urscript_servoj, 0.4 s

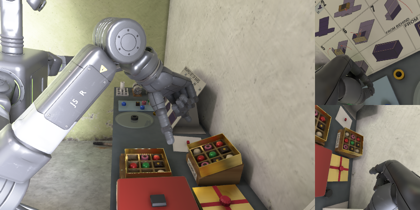R joints 76 68 -25 97 85 -90 -44, 499 -421 328, 44 -29 -85, 56 83 0, 72, tips 15 -12 123, 16 105 124, 6 44 75, -10 40 66, -21 39 60. L joints 72 66 -59 82 67 -65 21, 575 463 98, -4 0 -100, -99 -10 4, 0, tips 15 -40 124, 17 -51 125, 6 -44 71, -10 -40 63, -22 -39 57. Torso joints 232. Base. Camera 362 -855 542, 18 92 -35, 98 -16 8
servoj([1.3270, 1.1829, -0.4371, 1.6957, 1.4882, -1.5674, -0.7670]) # right
rq_move(64) # right
set_thumb([0.015, -0.012, 0.123]) # right
set_index([0.016, 0.105, 0.124]) # right
set_middle([0.006, 0.044, 0.075]) # right
set_ring([-0.010, 0.040, 0.066]) # right
set_little([-0.021, 0.039, 0.060]) # right
servoj([1.2604, 1.1491, -1.0252, 1.4337, 1.1770, -1.1416, 0.3604]) # left
rq_move(255) # left
set_thumb([0.015, -0.040, 0.124]) # left
set_index([0.017, -0.051, 0.125]) # left
set_middle([0.006, -0.044, 0.071]) # left
set_ring([-0.010, -0.040, 0.063]) # left
set_little([-0.022, -0.039, 0.057]) # left
set_torso([0.232])
set_base([0.000, 0.000, 0.0000])

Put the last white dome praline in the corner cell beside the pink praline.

set_index([0.016, 0.106, 0.124]) # right
set_middle([0.006, 0.043, 0.075]) # right
set_little([-0.022, 0.039, 0.061]) # right
servoj([1.2559, 1.1290, -1.0254, 1.3367, 1.1120, -1.1383, 0.4425]) # left
rq_move(212) # left
set_thumb([0.015, -0.023, 0.124]) # left
set_index([0.015, -0.071, 0.125]) # left
set_middle([0.006, -0.044, 0.074]) # left
set_ring([-0.010, -0.040, 0.064]) # left
set_little([-0.022, -0.039, 0.058]) # left
set_base([0.000, 0.000, -0.0001])
